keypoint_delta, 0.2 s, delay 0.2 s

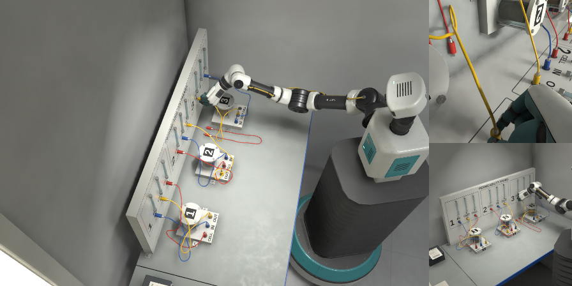R -80 1573 1242, -76 55 36, -23 29 -93, 1, tips 16 36 125, 15 60 126, 6 45 63, -10 43 55, -22 42 51. Base. Camera 1762, -1 85 53, 100 1 0

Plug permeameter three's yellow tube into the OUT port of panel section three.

R494499503500501496502498505t502529487i506471486m500500500r500500500l501499501 B500500500
